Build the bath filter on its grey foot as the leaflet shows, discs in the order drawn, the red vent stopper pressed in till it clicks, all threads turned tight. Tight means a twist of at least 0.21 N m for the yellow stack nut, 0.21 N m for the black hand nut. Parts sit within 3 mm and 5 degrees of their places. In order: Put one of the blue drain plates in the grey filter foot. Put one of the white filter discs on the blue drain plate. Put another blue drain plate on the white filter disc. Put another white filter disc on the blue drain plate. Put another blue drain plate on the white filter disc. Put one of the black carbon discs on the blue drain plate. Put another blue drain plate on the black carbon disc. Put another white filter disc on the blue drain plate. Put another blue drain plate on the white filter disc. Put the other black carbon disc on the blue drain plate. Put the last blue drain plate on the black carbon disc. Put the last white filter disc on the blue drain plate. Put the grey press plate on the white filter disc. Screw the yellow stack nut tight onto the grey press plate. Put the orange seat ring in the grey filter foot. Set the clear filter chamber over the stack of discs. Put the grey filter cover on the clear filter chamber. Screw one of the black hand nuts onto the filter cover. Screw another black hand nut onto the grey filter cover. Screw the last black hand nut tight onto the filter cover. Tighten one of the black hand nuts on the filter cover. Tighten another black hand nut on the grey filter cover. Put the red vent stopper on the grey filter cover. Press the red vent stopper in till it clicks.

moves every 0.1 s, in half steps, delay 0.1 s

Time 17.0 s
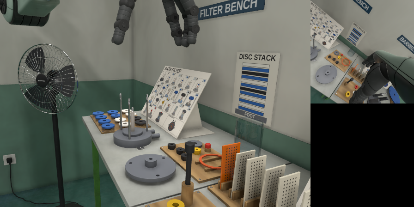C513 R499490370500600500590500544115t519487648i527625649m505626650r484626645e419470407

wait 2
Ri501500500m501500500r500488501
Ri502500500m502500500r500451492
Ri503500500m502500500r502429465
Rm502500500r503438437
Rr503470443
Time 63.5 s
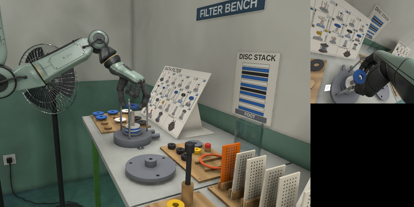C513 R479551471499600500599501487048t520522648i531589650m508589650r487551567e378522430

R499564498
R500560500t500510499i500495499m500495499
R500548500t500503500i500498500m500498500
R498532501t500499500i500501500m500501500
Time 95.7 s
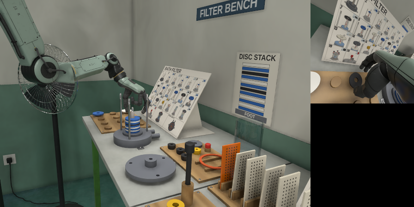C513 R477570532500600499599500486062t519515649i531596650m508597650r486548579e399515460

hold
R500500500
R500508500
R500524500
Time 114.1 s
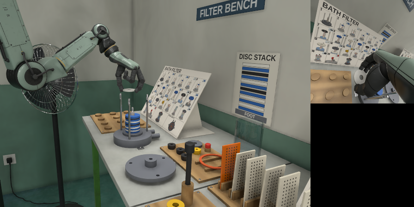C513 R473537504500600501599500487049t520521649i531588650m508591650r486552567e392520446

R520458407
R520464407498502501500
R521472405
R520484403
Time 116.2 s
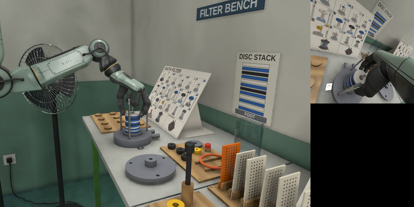C513 R480556471500600500599500487052t519519649i531590650m508592650r486552567e377522429

Rt500497500i500503500m500503500
hold
Rt500499500i500503500m500501500r500498503
R500486500t500499500i500504500m500502500r500497507
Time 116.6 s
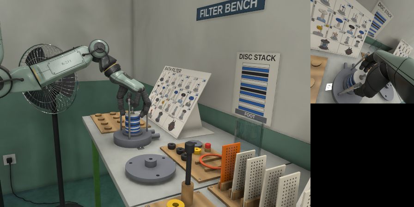C513 R479556471500600500599500486058t520517649i531593650m508595650r486552567e377522429

R500458500t500499500r500497508
R500432500r500498508
R502414499t500499500r500499506
R524426494
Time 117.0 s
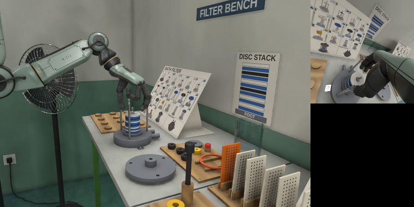C513 R479545471500600501599500486061t519516649i531596650m509596650r486548577e381522431

R559462486
R582498478
R586526477
R584544478
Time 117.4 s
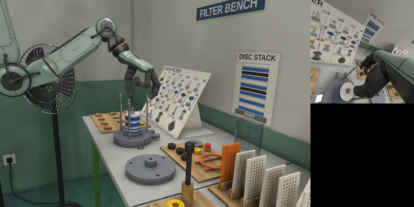C513 R493539467500600501599500487061t519516649i531596650m509597650r486548579e393521436

R582550478
R580552479
R578556478
R578558478
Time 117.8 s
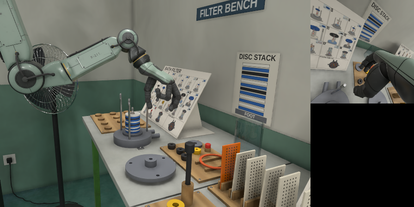C513 R511551463499600500599501487061t519516649i531596650m509597650r486548579e404519438

R578558480
R577556481
R576556479
R568550482
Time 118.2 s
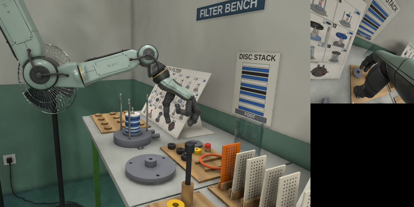C513 R528563458499600500599501487061t519516649i531596650m508597650r486548579e416514438

R557540485
R537526491
R514512496
hold
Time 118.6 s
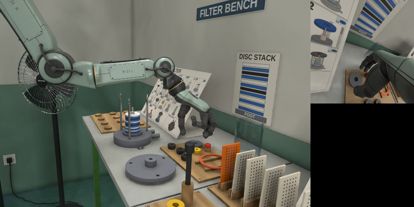C513 R539571455499600501599501487061t519516649i531596650m508597650r486548579e424511438

R498500501
R500500500499500498500
R501510502
R500528504
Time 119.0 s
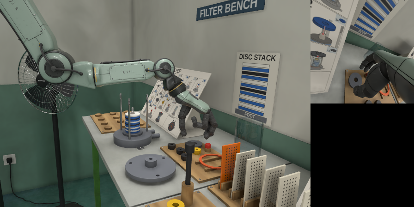C513 R539571455500600500599500487061t519516649i531596650m508597650r486548579e423511438

R500538504499500498500
R501538502
R500528500
hold
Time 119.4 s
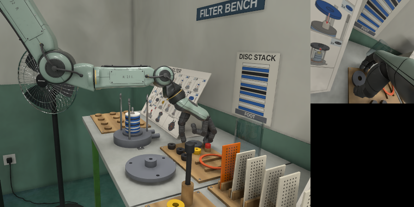C513 R539579456501600500599499487061t519516649i531596650m508597650r486548579e424511439

hold
Rt500502500i500498500m500498500
Rt500506500i500495500m500495500
Rt500509500i500491500m500491500
Rt500511500i500495500m500495500
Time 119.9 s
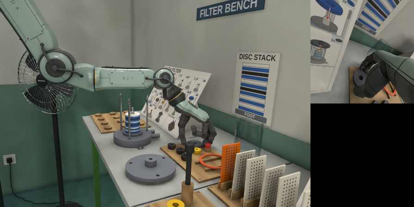C513 R539579456501600500599499487055t519518649i531592650m508592650r486548579e424511439

Rt500505500i500495500m500495500
Rt500502500i499500500m500498499
Rt501507499i499497500m500495499r500501498
Rt501514498i499495499m499493498r500500496
R499500498t501516498i500494499m499493498
R500476500t501517498i500493499m500491498r500500497
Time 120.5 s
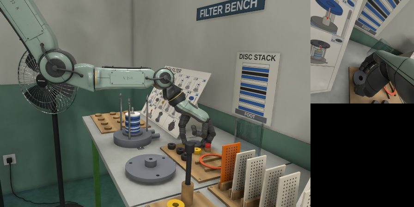C513 R539579456501600500599499487049t520520649i530588650m508590650r486549577e424511439

R498446501i500492499r500500497
R486422504i499492499r500500497
R472412505m500491498r500501497
R453416511t501516497r500501497
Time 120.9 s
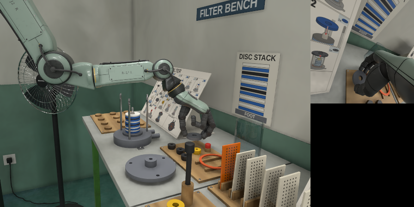C513 R537566456502600500599498486048t520521649i531587650m509589650r486548573e420513439

R435428516
R420446521r500501497
R412460522
R406472524
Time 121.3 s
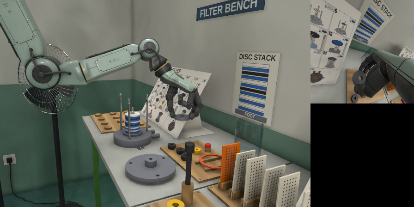C513 R522552460502600500599498486048t520521649i531587650m508589650r486550570e408518438

R404478525r500501498
R403482523
R403486523
R403488523
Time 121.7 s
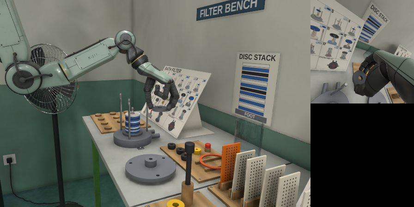C513 R501547465502600500599498486048t520521649i531587650m508589650r486551567e392521436

R406488524
R420490521
R439492515
R467496510
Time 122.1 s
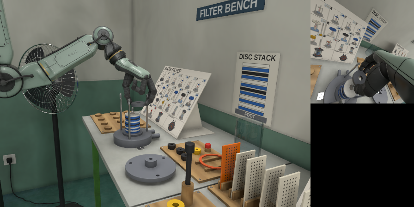C513 R482544470502600500599498486048t520521649i531587650m508589650r486551567e381522431

hold
hold
hold
R499518498
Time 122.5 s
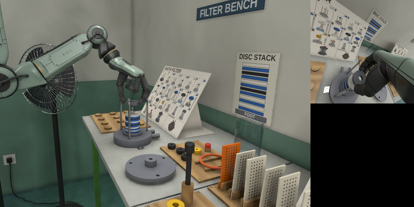C513 R480544471501600500599499486048t520521649i531587650m508589650r486551567e381522431

R499538498t500512498i499495499m500493498
R500542500t500504500i500498500m500498500
R500534500t500499500i500501500m500501500
R500520500
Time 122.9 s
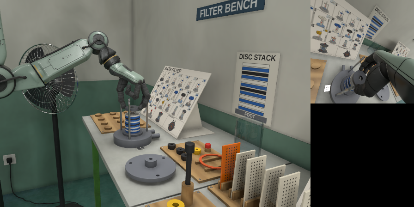C513 R480551471501600500599499487050t519519649i531587650m509589650r486551567e378522430

R500508500i500501500m500501500
Rt500499500i500501500m500501500
Rt500497500i500503500m500503500
Rt500495500i500505500m500505500
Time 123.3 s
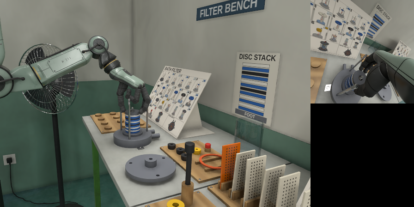C513 R480553471501600500599499487053t519518649i531589650m509591650r486551567e378522429

Rt500497500i500505500m500504500r500499502
R500496500t500501500m500502500r500499506
R500478500r500498509
R500456500m500499500r500498508
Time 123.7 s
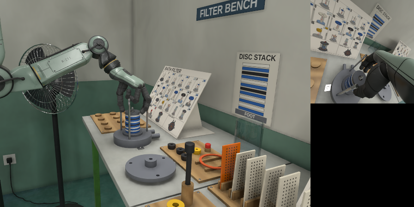C513 R480552471501600500599499487060t519516649i531594650m509595650r486550571e378522430

R500436500r500499506
R500426500r500500504
R500430500
R500442500
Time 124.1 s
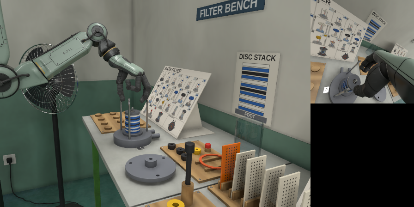C513 R480538471502600500599498487058t519517649i531594650m509595650r486549579e384522433

R501466502
hold
R500500500
hold
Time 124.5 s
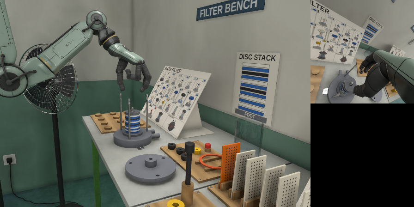C513 R479532471501600500599499487058t519517649i531594650m509595650r486549579e386522434

hold
Rt500497501i499505501m499495497
Rt500488501i496515501m498476485
Rt500478500i493520501m498461462
Rt500476499i491524498m500466451
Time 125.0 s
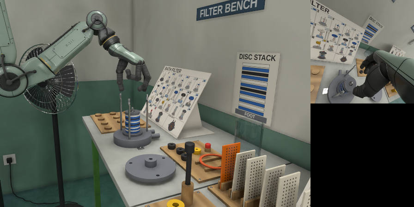C513 R479532471501600500599499487064t519506650i527608652m507570634r486549579e386522434

Rt500481498i493517497m501481460
Rt500490498m501496477
Ri498503499m501499490
Rm500500495
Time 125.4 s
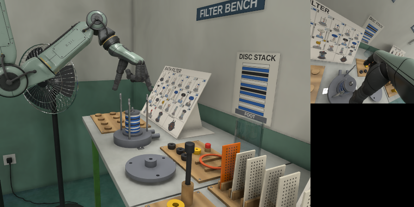C513 R479532471501600500599499487082t519488648i520625649m508553592r486549579e386522434

R502502499t500502501i499498501
R514508492500504500500t500506501i500495501m500500499
R526516485500508500500t500509501i500492501
R532520482500510500500t500511501i500491501
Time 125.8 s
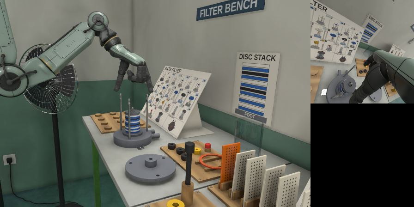C513 R482534469501600500599499484075t519492648i520619650m508552590r486549579e387521435

R533522482500510500500t500509500i500490500
R537526480500510500500t500506500i500490500
R542528476500512500500t500504499i500489500
R544528475500514500500t500502498i500490500
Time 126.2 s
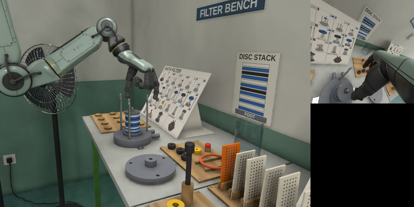C513 R491539465500600500597500475058t519502649i520606650m508552590r486549579e391521436

R544528475499514498500t500506499i500489500
R544528475499514498500t500508500i500489500
R544528475499514498500t500510500i500489500
R544530475499512498500t500511500i500489500
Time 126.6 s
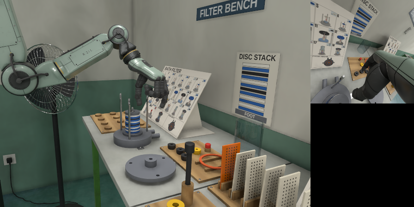C513 R501546459500600500594500465043t519510649i520593650m508552590r486549579e396520437

R545530477500512500500t500511500i500495500
R544528475500514500500t500511500i500495500
R544528475499514498500t500511500
R544530475499512498500t500501500i500495500m500500499
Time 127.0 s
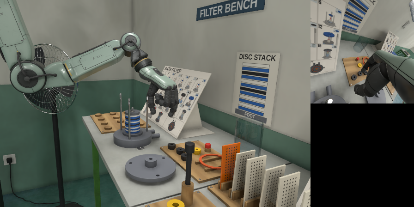C513 R510553453499600500590501456026t519523649i520586650m508552590r486549579e403519438

R545528477499512498500t500499500i500499500m500501500
R544528475499514498500t500501500
R544528475499514498500t500503500i500499500
R545528477500514500500t501509499i501492499m500500498r500500498
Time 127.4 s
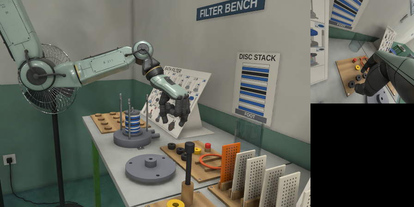C513 R520559448499600500585500447025t519525649i520585650m508553590r486549579e411517438

R544528475500514500500t500502500i499500500m500499500r500499500
R544528475499512498500t500501500i499502500
R545528477499512498500m500500501
R539524479499512498500r500500501
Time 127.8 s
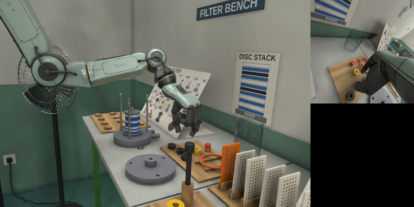C513 R530566442499600500579501439021t520528649i520584650m508552589r486548579e420513439

R532520482499510498500
R526518485500508500500
R524514485500506500500
R516508491499504498500
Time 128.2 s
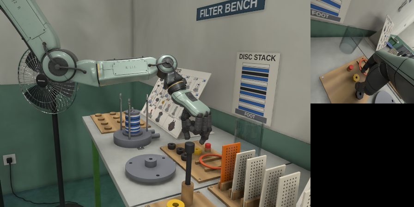C513 R537570438499600500575501434022t520528649i520584650m508553589r486548580e427509439

hold
R498500501
hold
R500502500
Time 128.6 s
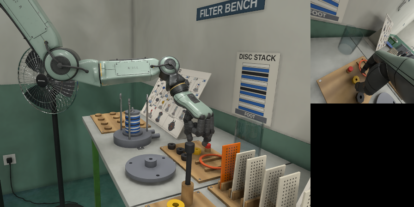C513 R537570438499600500574500433022t520528649i520584650m508553589r486548580e428509439

R500518500
R500534500502500499500
R500538500
R500530500t500502500i501498500
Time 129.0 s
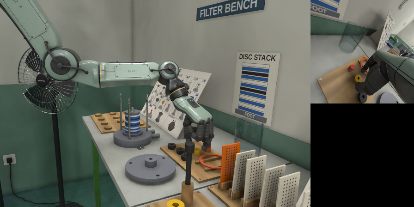C513 R537576438499600501574501433022t520528649i520584650m508553589r486548580e428509439

R500518500499500498500t500506500i501494500
Rt500509500i501491500
R500502500t500507500i500495500
R500502500i500494500
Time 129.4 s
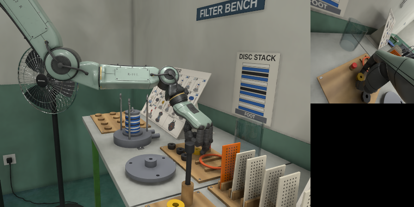C513 R537579438500600500574500433013t520534649i521579651m508553589r486548580e428509439

Rt500504499i500495499r500500499
R497496499t501509497i502489497m500500496r500500497
R496472502t501515496i502485495r500500496
R492448506500498500500t501515496
R468440518500492500500t501517496i502485496m500500496r500500496
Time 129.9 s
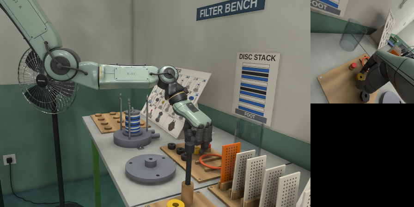C513 R537575438501600500574500433011t520534649i521576650m508553586r486548577e426510439

R445442530500484500500m500500496
R432446535501480502500r500500497
R424450541501480502500m500500496r500501497
R422456542501478502500
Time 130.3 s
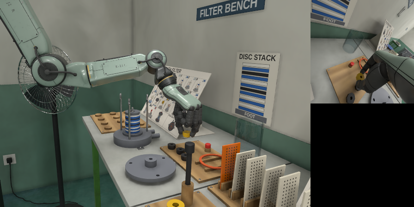C513 R525562445501600500582500443011t519535649i521577650m508553582r486548573e412516438

R421460544501476502500t502515496i503484495m500500496r500501497
R419460545499478503500
R417460546499478503500m500501497r500501497
R417462546501476502500
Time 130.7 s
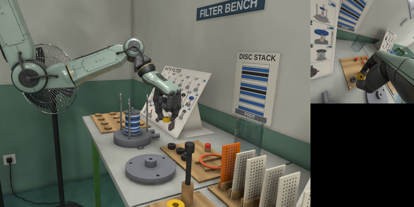C513 R507552455501600500590499457011t519535649i521577650m508553578r486549570e397520437

R417464546501476502500
R417468546501476502500r500502499
R417474546502476504500
R429488538502480504500
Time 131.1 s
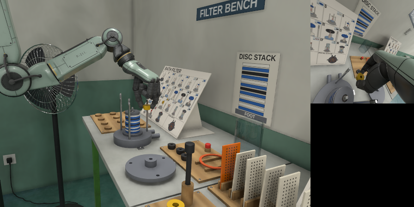C513 R489545465501600500597499474011t519535649i521577650m508554576r486551568e385522433

R447504529501484502500
R470510517501490502500
R490506506
hold
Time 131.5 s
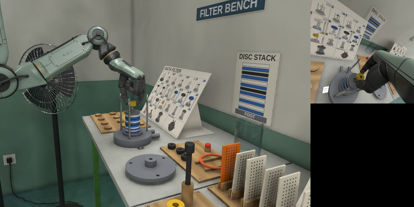C513 R479545470501600500599499484011t519535649i521577650m508554576r486552567e380522431

hold
hold
R500502500
R502508499
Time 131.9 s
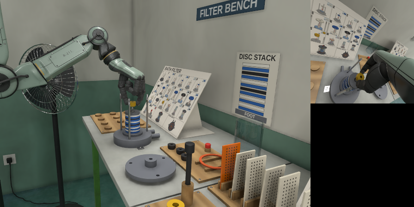C513 R479545470500600500599500484011t519535649i521577650m508554576r486552567e380522431

R502512499
R500512500
R500512500t503515496
R500512500
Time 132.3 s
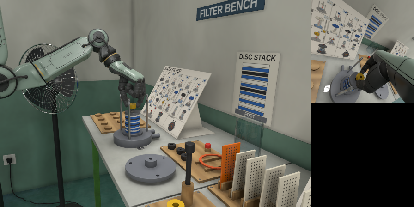C513 R479548470500600500599500484011t519535649i521577650m508554576r486552567e380522430

R500510500
R500506500
hold
hold
R503502501t502510498i501491498
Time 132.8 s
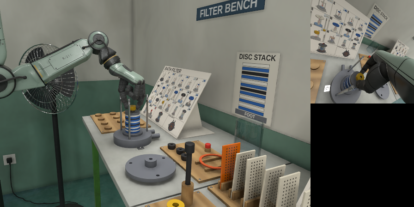C513 R479549470500600500599500484012t520534649i521576650m508554576r486552567e379522430

R506502500t500502500i500498500
R508504499t500499500i500501500
R511504500
R511504500i500502500
R513502499t501502499i500502500
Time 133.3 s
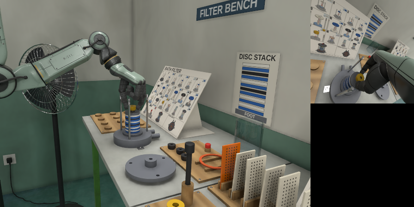C513 R481549470500600500599500484017t519529649i521577650m508554576r486552567e380522431

R523502497500500500500t501501499i499505500
R532504499t501499499i499508500m500499505r500498505
R533504512t501499499i499511500m500500507r500499506
R533502523t501501499i499511500m500500507r500499506
